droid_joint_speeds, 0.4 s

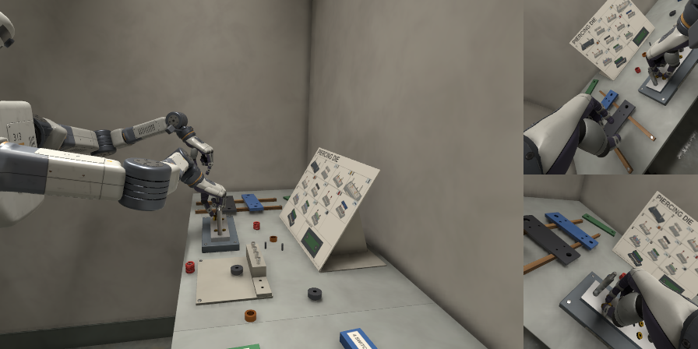R joints 77 0 -89 77 38 -75 84, 601 145 843, 4 12 -99, 100 3 5, 0, tips 16 37 123, 16 55 125, 7 44 68, -10 41 60, -21 41 54. L joints 58 63 -44 94 80 -71 -6, 593 359 943, 0 0 -100, -88 47 0, 11, tips 15 -28 124, 15 -66 125, 6 -43 74, -10 -40 66, -21 -39 59. Torso joints 621. Base. Camera 431 -903 1209, 30 93 -22, 95 -31 0

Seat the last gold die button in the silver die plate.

[0.07, 0.17, -0.01, 0.15, 0.13, 0.22, -0.27, 1.00, -0.002, 0.003, 0.001, 0.000, 0.000, 0.000, 0.000, 0.000, 0.000, 0.000, 0.000, 0.000, 0.000, 0.000, 0.000, 0.00, 0.00, 0.00, 0.00, 0.00, 0.00, 0.00, 0.88, 0.000, 0.000, 0.000, 0.000, 0.000, 0.000, 0.000, 0.000, 0.000, 0.000, 0.000, 0.000, 0.000, 0.000, 0.000, -0.002, 0.000, 0.000, 0.000]
